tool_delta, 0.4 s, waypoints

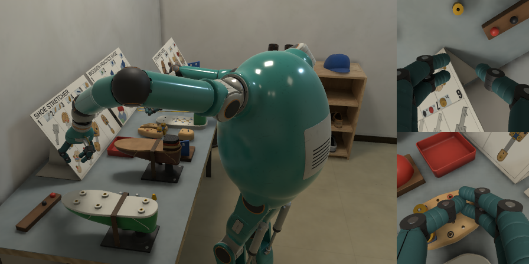R -226 735 1542, -52 60 -61, -76 1 65, 0, tips 0 -5 144, 12 3 146, -12 4 146. L -418 679 1065, -33 93 19, -80 -16 -59, 30, tips 0 24 146, 12 -23 147, -12 -23 146. Base. Camera 834, 0 48 88, 100 0 0

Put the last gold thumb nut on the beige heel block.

R500500500t500501499i500499500m500500500 L537504563507535451499t500500499i500499500m500499500 B500500500
